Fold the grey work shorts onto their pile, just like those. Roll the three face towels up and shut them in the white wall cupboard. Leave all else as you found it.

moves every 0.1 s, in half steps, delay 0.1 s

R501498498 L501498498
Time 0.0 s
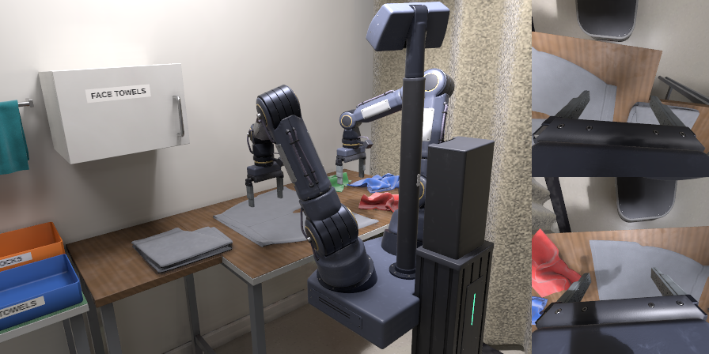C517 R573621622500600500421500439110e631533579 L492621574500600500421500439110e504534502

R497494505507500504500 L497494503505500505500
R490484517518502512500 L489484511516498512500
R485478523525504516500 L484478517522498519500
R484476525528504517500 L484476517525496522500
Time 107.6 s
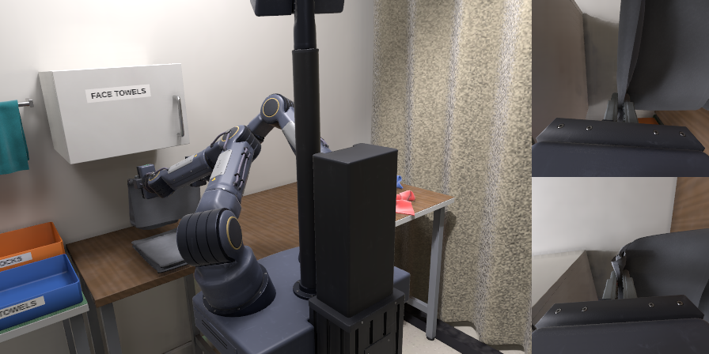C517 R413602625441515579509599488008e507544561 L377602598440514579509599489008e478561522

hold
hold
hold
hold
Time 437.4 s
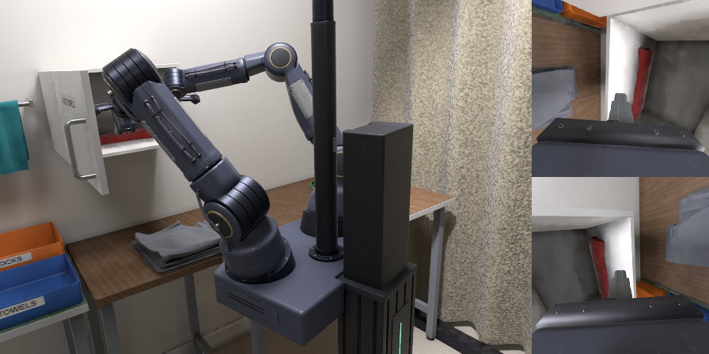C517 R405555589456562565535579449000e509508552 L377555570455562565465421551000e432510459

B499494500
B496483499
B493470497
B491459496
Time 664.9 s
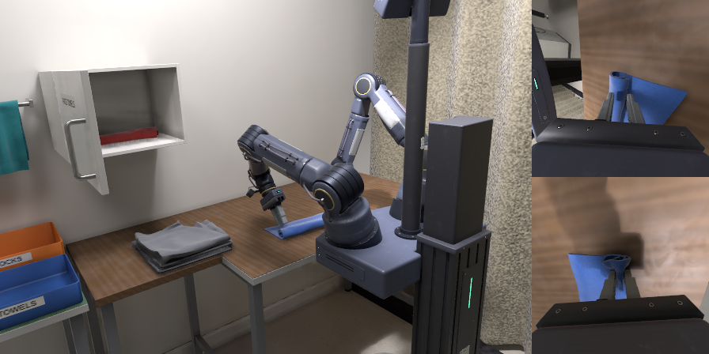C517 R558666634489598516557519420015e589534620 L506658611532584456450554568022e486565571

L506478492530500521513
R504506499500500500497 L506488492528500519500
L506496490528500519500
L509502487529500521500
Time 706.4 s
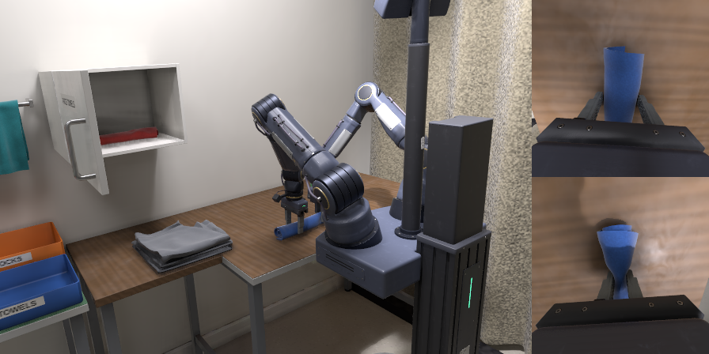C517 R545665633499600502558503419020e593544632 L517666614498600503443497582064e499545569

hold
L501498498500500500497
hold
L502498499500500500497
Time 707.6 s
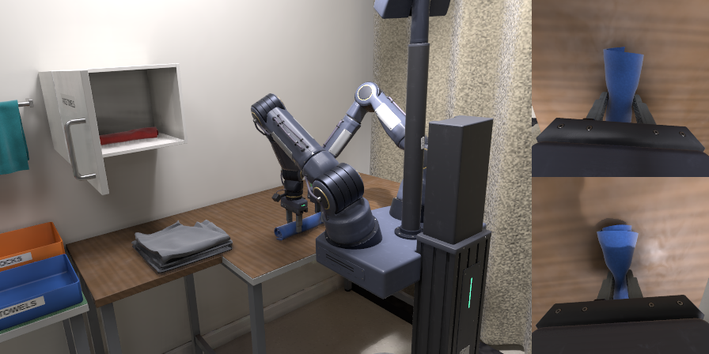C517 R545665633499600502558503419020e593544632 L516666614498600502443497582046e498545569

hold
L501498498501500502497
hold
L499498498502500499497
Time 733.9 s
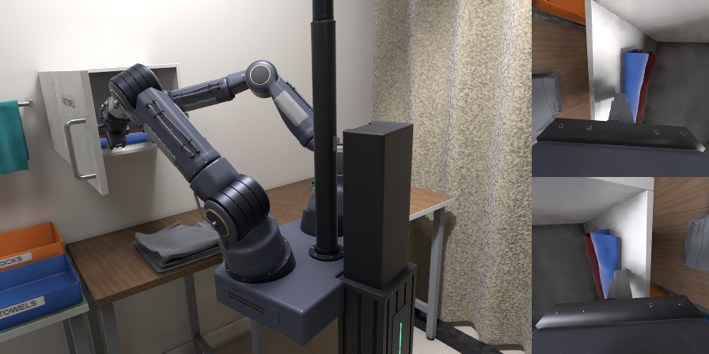C517 R391567604453556568532583454000e496519558 L363567585453556568468417546000e427517477

R491504513 L492504515
R493502512 L491502513
R493498512 L493500512
R492498515 L493500512
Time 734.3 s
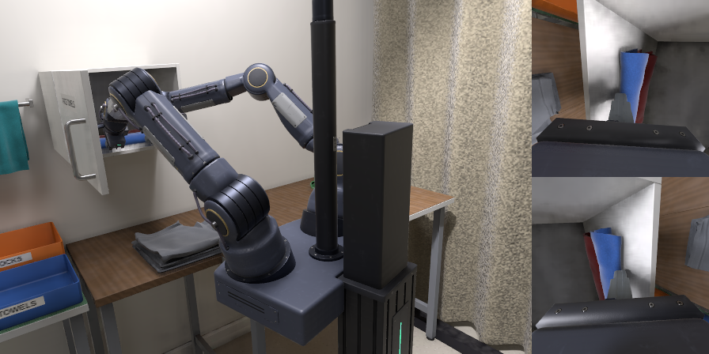C517 R389568607453556568532583454000e493522559 L361568588453556568468417546000e425520480

R492498515 L491496513
R491500513 L492498515
R493498512 L492498515
R493496514 L492498515
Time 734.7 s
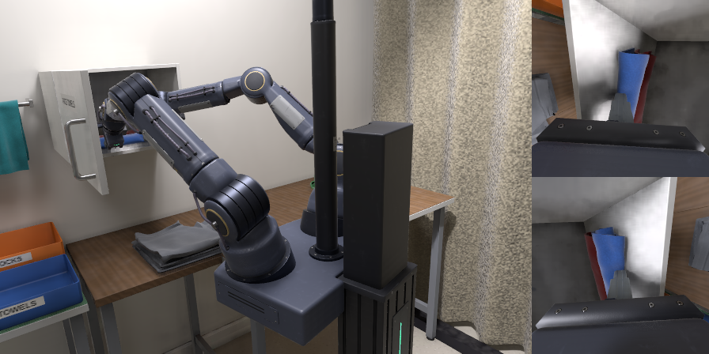C517 R386568610453556568532583454000e491525560 L358568591453556568468417546000e424523483

R492498515 L491498513
R492498515 L491496513
hold
hold
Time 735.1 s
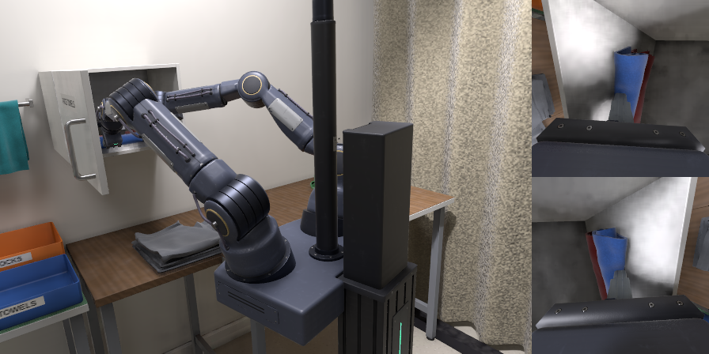C517 R384568613453556568532583454000e489527561 L356568594453556568468417546000e422526486

hold
hold
R502498499
R504496499 L504496499
R511488489498500501500 L511488489
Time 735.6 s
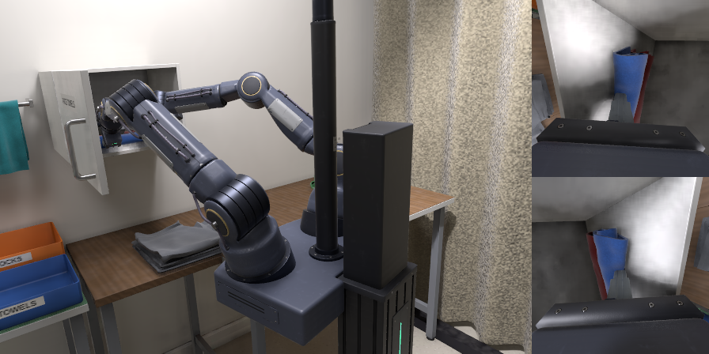C517 R384568613453556568532583454000e489527561 L356568594453556568468417546000e423525485

R521478478498500501528 L523476477499498498528
R527470470 L530470471
R529470469498500499500 L530470471498500499500
R527470470497500497500 L528470472498500499500
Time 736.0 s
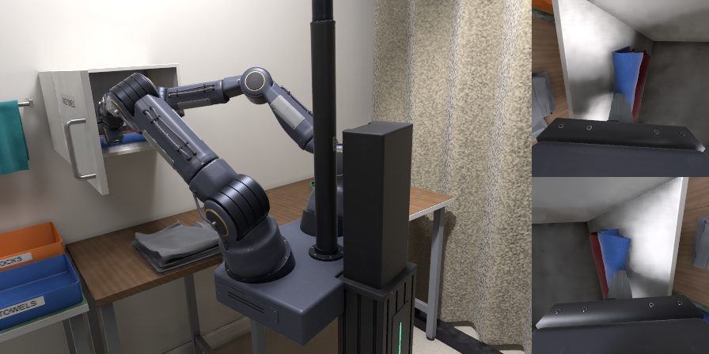C517 R388563609453556568532583454009e494521559 L360563590453556568467417546000e426519480

R527470470497500497500 L528468472497500497500
R529472469497500497500 L529472469495500497500
R531474469495500497500 L528476467495500497500
R531486469493500496500 L528486467495500495500
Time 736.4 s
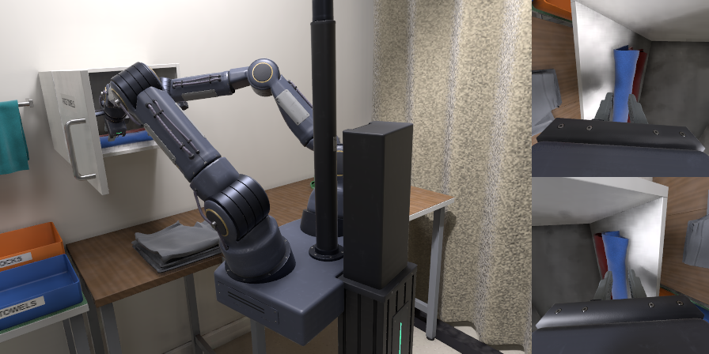C517 R393558603454559566534581452028e499516558 L365558584454559566466419548028e429514474

R531494469493498496500e522486506 L530494467492500494500
R531500469490498494500 L530500465490498494500
R533500470490498492500 L532500466490498492500
R535502468489498491500 L532502464490498492500
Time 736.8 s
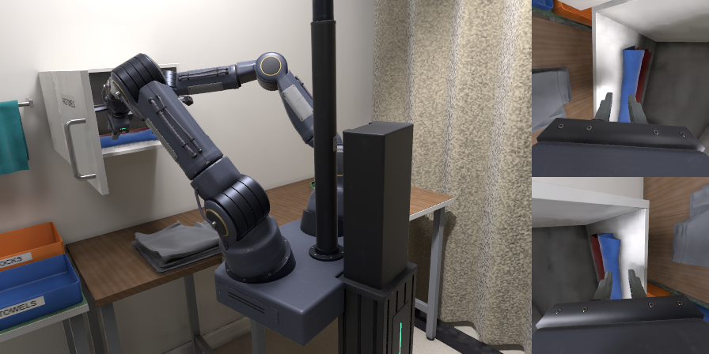C517 R399557597456565562537576447028e504513558 L371557577456564563462423552028e433510469

R537502467490498492500 L533502462488498493500
R537502467488498493500 L533502460488498493500
R539502469488498493500 L535502460489498491500
R541504468489498491500 L533504460489498491500
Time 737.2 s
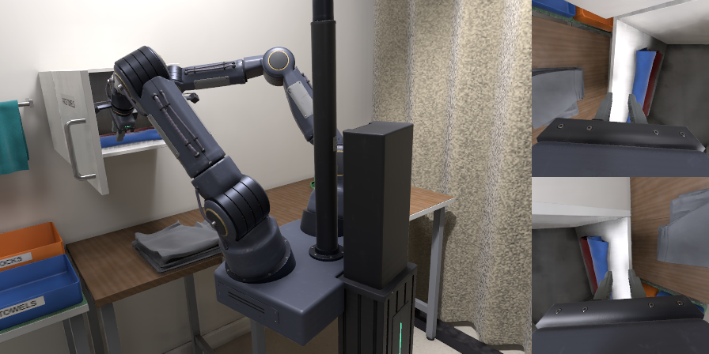C517 R406557590458572556542570442028e510510559 L378557569459571557458430557028e436507464

R537504469490498492500 L531504461490498492500
R524500481493500496500 L522502475493498496500
R511500493
R502500499499500498500
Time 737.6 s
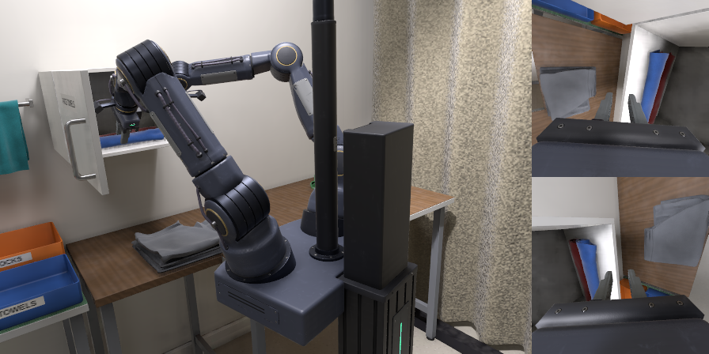C517 R412558585461576551545564439028e513508559 L383558563461576552454435560028e438506461

hold
hold
hold
R504498499
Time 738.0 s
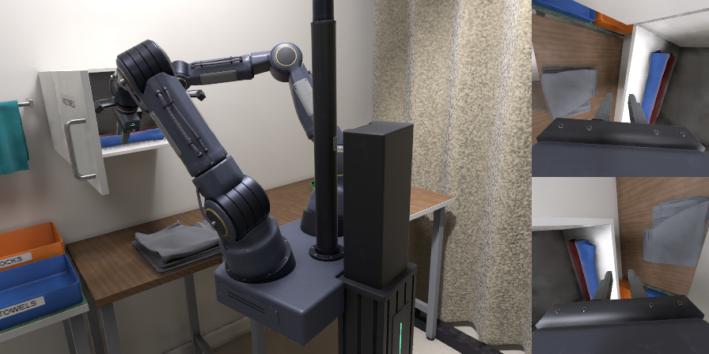C517 R412558585462577551546564439028e513508559 L382558563461576552454435561028e438506462

R504498499
hold
R504498499
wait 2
B499497500
B498489499
B496477497
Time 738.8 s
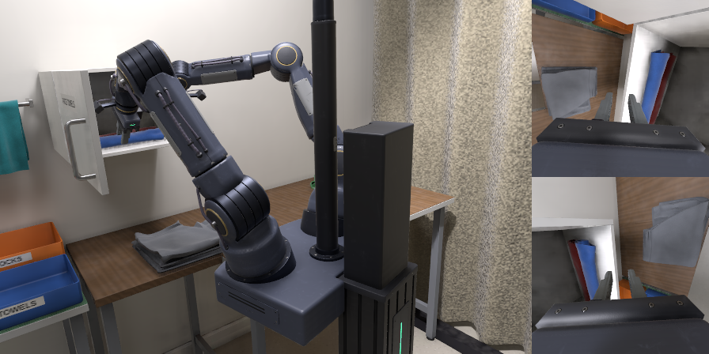C517 R413558586462577552546564439028e515508560 L383558564461576552453435561028e440506463

B493464495
B490452494
B488444493
B487439492
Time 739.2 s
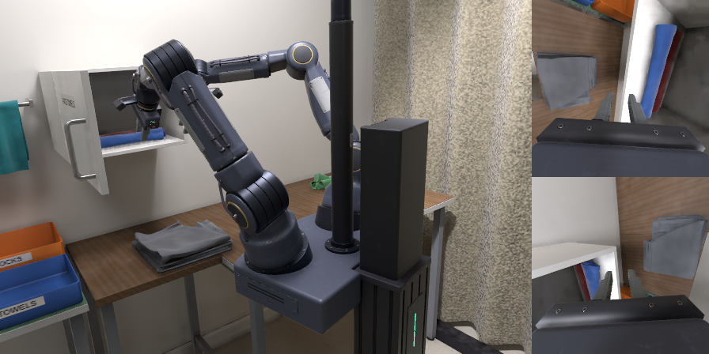C517 R431558599463577552545564438028e532508571 L401558578462576552455435561028e454506475

B487436491
B486433491
B487436492
R501498498 B488439492
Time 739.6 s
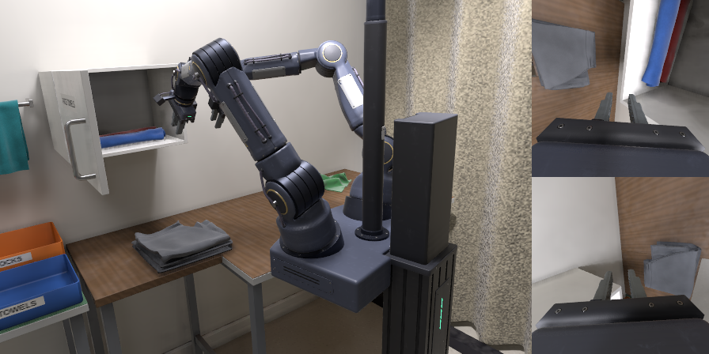C517 R456558617464577553543564437028e555508586 L425558596463576553456435563028e476506493

B489447493
B491456494
B493468496
B496480497
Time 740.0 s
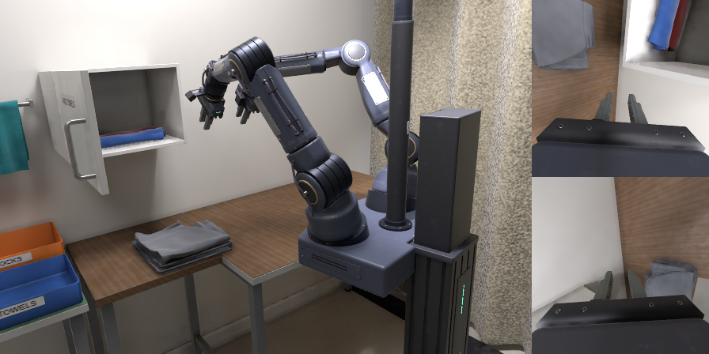C517 R474558630464577553542564436028e573508597 L443558610464576554457435563028e492506505

B499491498
B502493498
B503486497
L504498501 B505475496
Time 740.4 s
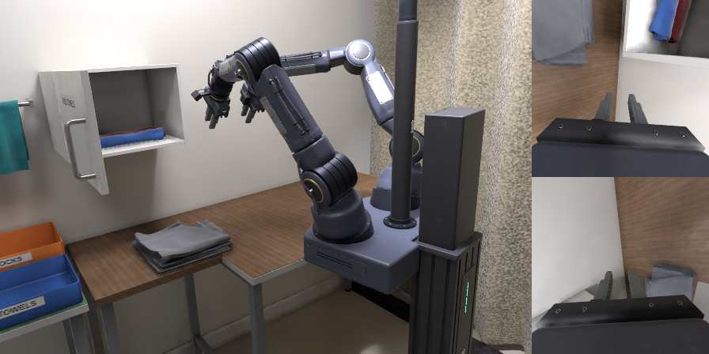C517 R476558633465577554542564436028e576508601 L445559613465576554457435563028e495506509

B507466493
B510457491
B511450490
B513444489
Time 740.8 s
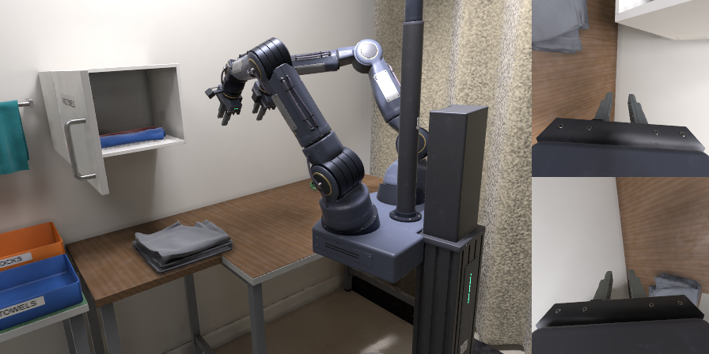C517 R490558651466577555540564435028e588508615 L458558631466576555459435565028e504506525

B514437487
B514434486
B514431486
B515428485
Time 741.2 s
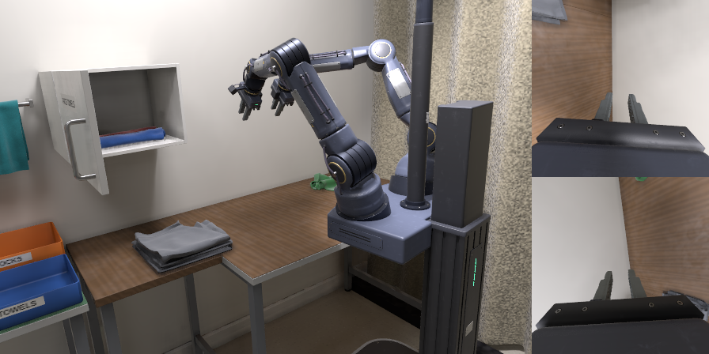C517 R510558676469577556538564433028e607508637 L477558658468576556462435566028e520506551

B515429486
B515429486
B515433486
B514438487
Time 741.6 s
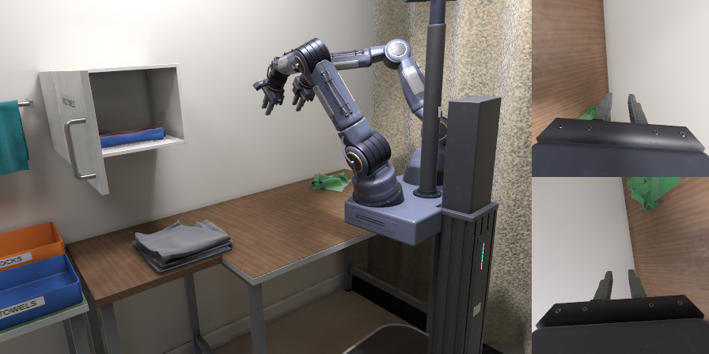C517 R534558704471577557535564432028e628508661 L500558687470576557464435568028e538506578

B512444488
B511450490
B509457491
B508465493
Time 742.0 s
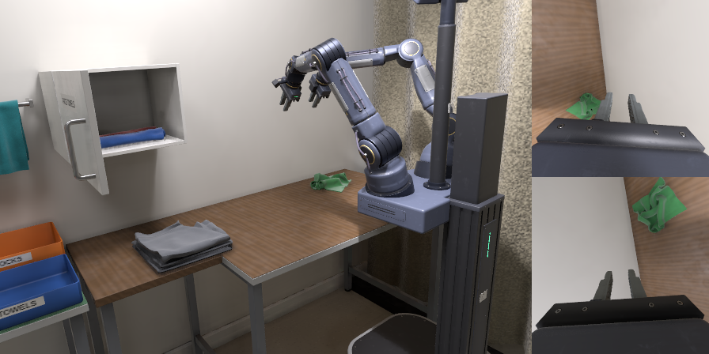C517 R551558723472577558533564431028e645508677 L517558708472576558466435569028e552506597

B506474494
B504484497
hold
hold
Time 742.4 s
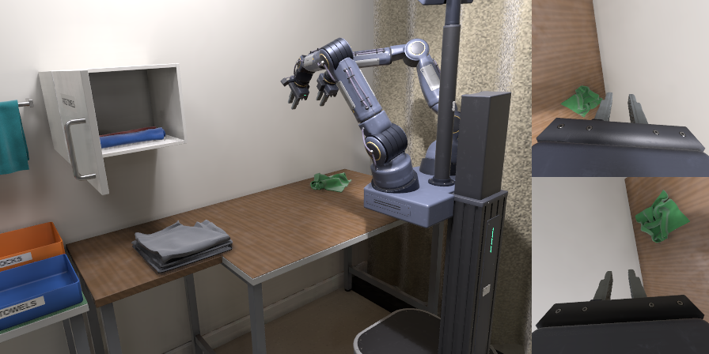C517 R558558731473577558532564430028e651508683 L524558715473576558467436569028e557506604

hold
hold
hold
R504500499 L504500499
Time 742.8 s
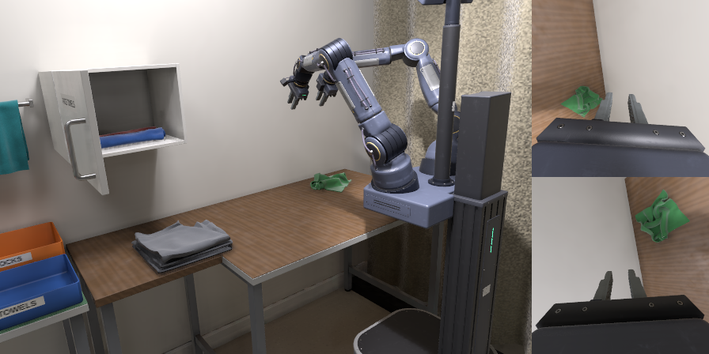C517 R557558730473577558532564430028e651508683 L523558714473576559467435569028e557506604

R501510498e498512501 L501510498e499512502
R501526498e498530501 L501526498e499530502
R502544499e499544502 L501544498e499544502
R502550499e499548502 L502550499e499548502
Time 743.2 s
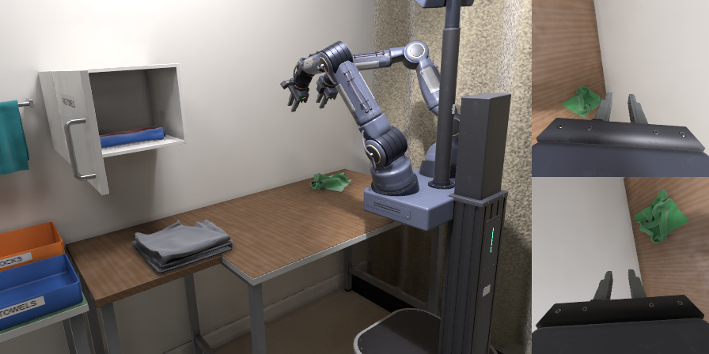C517 R557564730473577558532564430028e650513683 L523564714473576558467435569028e557511604

R502544499e498544501 L502544499e499544502
R503536497e498544501 L503536497e499544502
R501518498e500532500 L501518498e501532502
hold
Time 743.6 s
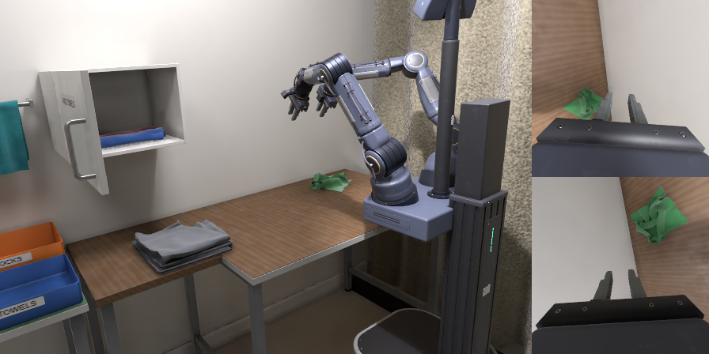C517 R557571730473577558532564430028e651521683 L523572714473576558467436569028e557519604

hold
R504500499 L504500499
hold
hold
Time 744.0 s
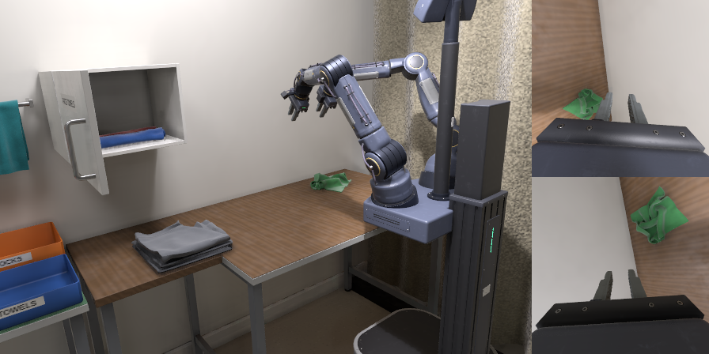C517 R557571730473577558532564430028e651521683 L523571714473576559467435569028e557519604

R517514508495496497500 L515516500495496497500
R537534521490490494500 L532538502490490494500
R552546531487486491500 L545554504487486491500
R554548531485484492500 L547558504485486492500
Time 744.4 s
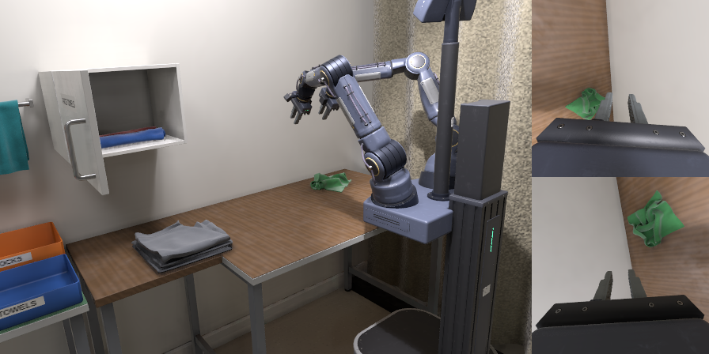C517 R563577734473581552539559429028e655521686 L528578715472580553461441570028e558519607

R552550531485484490500 L547560504485484490500
R550550530485484492500 L547558504485484490500
R549552528487484491500 L547558504485486490500
R549550526487484491500 L545558504485486492500
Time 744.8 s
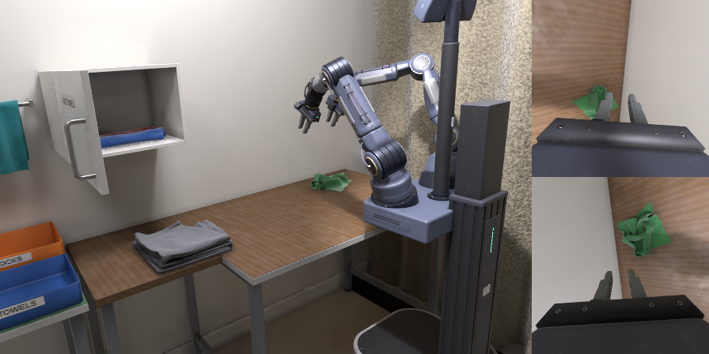C517 R573588740473587541551549429028e663523692 L538591716474588540449452571028e560521616

R546550525485484490500 L543558507485486492500
R544552525485486490500 L544558509487486489500
R544554525485486490500 L546560508487484489500
R541554522485484490500 L543560507485484490500
